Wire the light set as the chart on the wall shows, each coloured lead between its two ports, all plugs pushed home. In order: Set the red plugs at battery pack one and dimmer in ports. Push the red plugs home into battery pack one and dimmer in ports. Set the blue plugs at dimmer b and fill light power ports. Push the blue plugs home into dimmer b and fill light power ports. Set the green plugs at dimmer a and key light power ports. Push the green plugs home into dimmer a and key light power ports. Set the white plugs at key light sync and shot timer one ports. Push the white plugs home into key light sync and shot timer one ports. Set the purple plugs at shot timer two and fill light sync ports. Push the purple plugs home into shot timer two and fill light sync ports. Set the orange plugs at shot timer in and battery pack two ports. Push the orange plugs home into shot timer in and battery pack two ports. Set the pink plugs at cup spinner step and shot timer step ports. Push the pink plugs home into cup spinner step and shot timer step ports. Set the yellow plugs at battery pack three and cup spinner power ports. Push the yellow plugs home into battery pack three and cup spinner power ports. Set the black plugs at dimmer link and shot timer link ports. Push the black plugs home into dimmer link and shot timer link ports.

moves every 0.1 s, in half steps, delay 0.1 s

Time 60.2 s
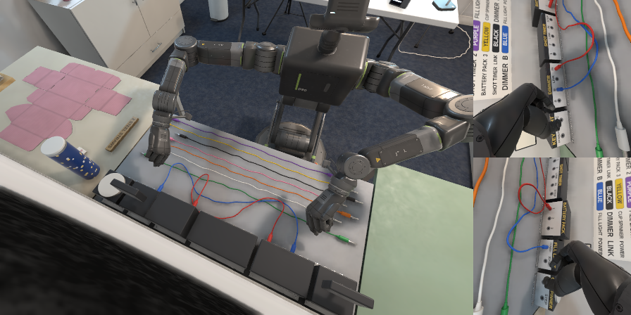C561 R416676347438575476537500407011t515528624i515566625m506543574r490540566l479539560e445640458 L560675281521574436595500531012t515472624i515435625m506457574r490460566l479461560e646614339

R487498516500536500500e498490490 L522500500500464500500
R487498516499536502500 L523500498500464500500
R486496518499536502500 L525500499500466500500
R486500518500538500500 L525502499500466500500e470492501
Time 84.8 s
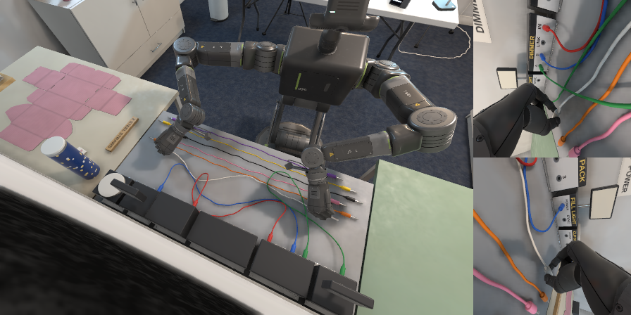C561 R421687366438575524464500407001t515534624i516558626m507543568r491540560l479540554e445639454 L570687297558574467550500587002t515466625i516443626m506456567r491460559l479460553e629618336

R570442455500470500500t501508498m500501498e499478475 L502440487500532500500e546462510
R569446452500470500500r500501499 L502446487500534500500r500498499l500499500
R571450453500468500500 L502454487500534500500
R578460452500466500500r500502499 L503464490502532501500
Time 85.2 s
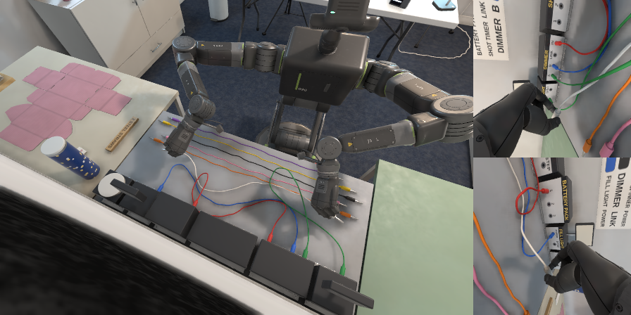C561 R435676356434574510485500401002t515534624i516558626m507544565r490541558l479541553e445635449 L570675294549574454569500572003t515467625i516443626m506456565r490458558l479459553e640612339

R580468453500466500500 L505474491501532503500
R582478454500464500500 L506482492499534502500
R583486457500464500500e505482464 L505492494500534500500
R584492458500464500500e505482464 L505496494500532500500
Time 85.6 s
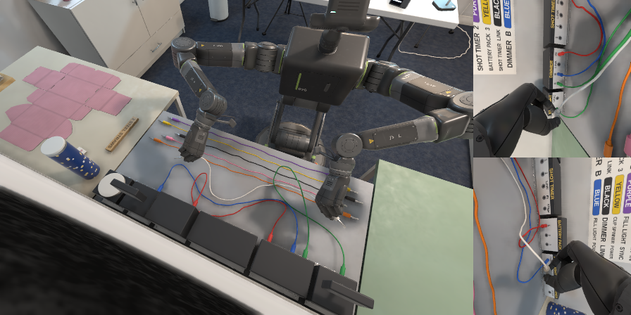C561 R453670345434574493512500401002t515534624i516558626m507544565r490542558l479541552e446632441 L570670291536574443585500553003t515467625i516443626m506456565r490458558l479459553e650613340

R584496458498464499500e507486461 L507498495500532500500e543506508
R583498457498464499500e507490461 L507498495500532500500e538506508
R583496457498464499500e510488458 L507496495499534502500e539506511
R582500458500466500500 L507502495502534501500
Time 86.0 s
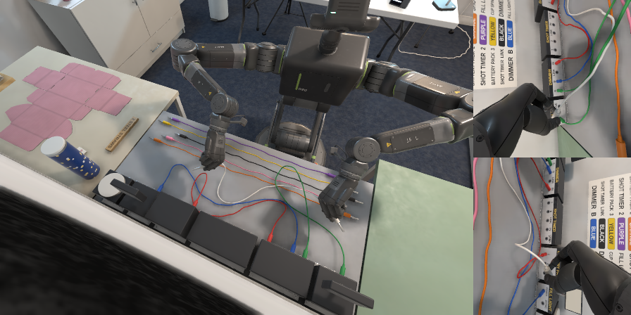C561 R471670335438574475538500407002t515534624i516558626m507544565r490542558l479541552e447629433 L570669289521574436595500531003t515467625i516443626m506456565r490458558l479459553e659614342

R583498457500464500500 L506500492502532501500
R581498456501464498500 L506496492500532500500
R579502455498464499500t501508498i501491498e519490449 L505502491500534500500
R576510451498464499500t501510497i501490497m500500499 L502508487500534500500
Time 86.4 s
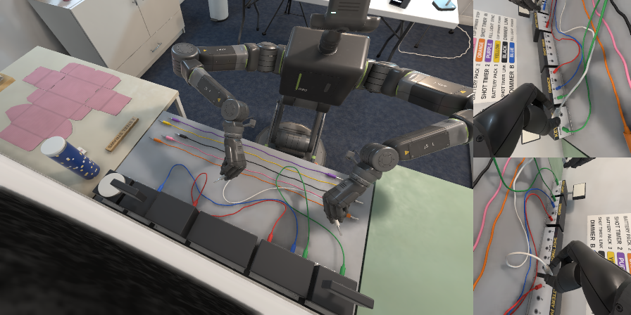C561 R489670324447575460561500421002t515534624i516558626m507544565r490542558l479541552e451627422 L570670288505574433600499506003t515467625i516443626m506456565r490458558l479459553e665615344

R573518445500466500500t502511496i502488496m500500498r500500499l500501499 L500516482500532500500t501490497i501509497
R567528440500466500500t502513496i502487496 L497528474500532500500
R559530438498468499500t502515495i502487495 L494530468500532500500t501491498i501508498
R553534440498470499500t502516495i503485495m500501499r500501499l500500499 L492534467500532500500t501491497i502509497
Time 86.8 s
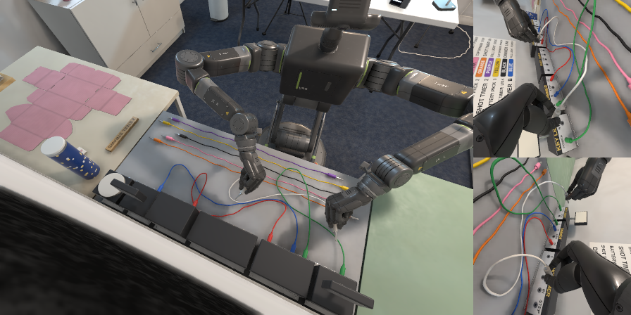C561 R505675312459574447579500439002t515534624i516558626m507544564r490542557l478542552e457628409 L569675282489575434598500482002t516466625i516443626m506456565r490458558l479459553e665621342

R546534445500474500500i503485494 L493534470499530502500
R536530451500478500500e532504451 L493532474499524502500t501490497i502511496m500499500l500499499
R528522463498484499500 L493524478497518501500t501491497i501509497m500499499r499499499
R520516474498488499500t501513496i501487495 L494518486498514499500t500491498
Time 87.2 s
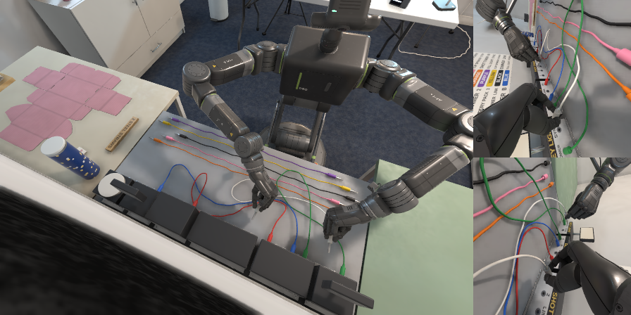C561 R514683299469575441589501454002t516535624i517558626m507545563r490543556l478542551e463630399 L567683276475575438593501464003t516467625i516443626m506455564r490458557l478459552e663636338

R512508486498492499500t501508498i500492498 L496508491498510499500i501508498m500500501
Rt501507498i500493498m500499501l500500501 Lr500500501l500501501
Rr500499501
R501498503m500499502
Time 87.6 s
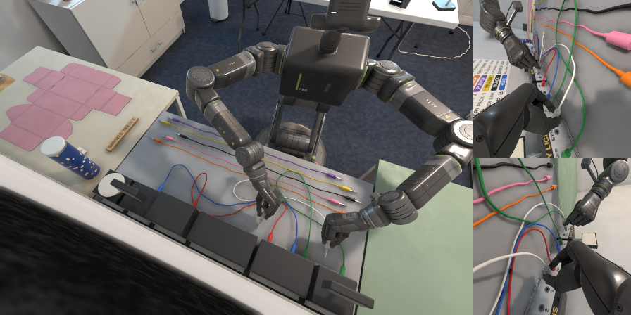C561 R517684296472574439591500458002t515534624i516558626m507545563r490543556l478542551e464631397 L566685274472574439591500458003t516466625i516442627m506455565r490457557l478459552e662638338

hold
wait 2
R498500504 L498496504
hold
hold
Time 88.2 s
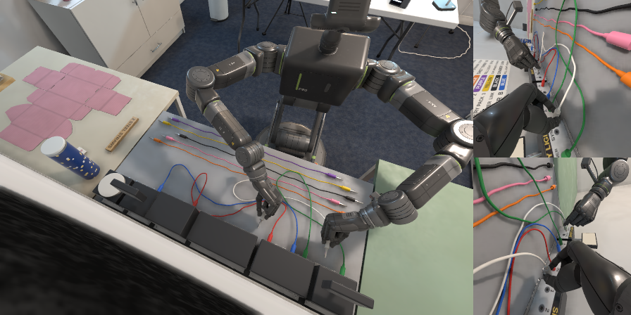C561 R517685296472574439591500458002t515534624i516558626m507544565r490542557l478542552e464631397 L566685274472574439591500458003t516466625i516442627m506455565r490457558l478459553e662638338

hold
R491504500500498500500 L504506493503502499500
R481512497 L506514483
R478516495500498500500 L507516481503502499500
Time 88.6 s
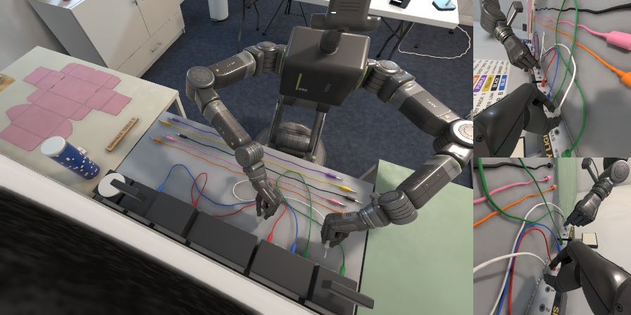C561 R515686296473574439591500459002t515534624i516558626m507544565r490542557l478542552e464632397 L567686272472575440591500458003t516466625i516442627m506455565r490457558l478459553e661640337

R482512495500498500500 L506510483501504498500
R487506498 L504504488
R494502499 L503504495
R495500497 L500500496e488500496
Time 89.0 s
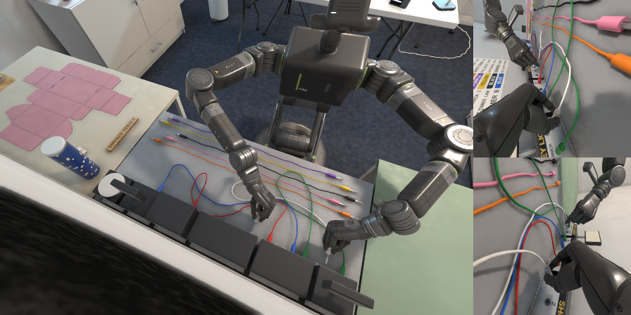C561 R512688295473574439592500460002t515534624i516558626m507544565r490542557l478542552e463633398 L568688269471576441590500456003t516466625i516442627m506455565r490457558l478459553e659642336

R496500494 L497498492e485498495
R497498492 L494496490500500500500
R496498491 L494498490
R494496490 L494496490
